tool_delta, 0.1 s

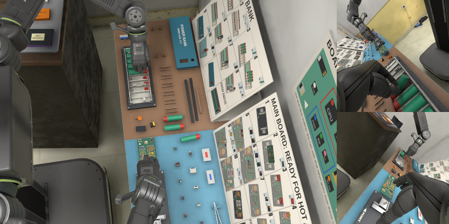R -58 1205 312, 0 100 0, -7 0 100, 81, tips 13 -10 103, 18 89 104, 3 90 105, -11 90 102, -24 88 86. L -93 1238 710, 0 100 0, -10 0 99, 0, tips 13 -31 105, 14 -46 106, 5 -37 62, -9 -34 56, -18 -33 50. Base. Camera 2140, 1 92 40, 100 -1 0

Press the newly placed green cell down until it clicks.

R500500500i500500500 L500500501500500500501t500495500i500503500m500500500r500500500l501500500 B500500500
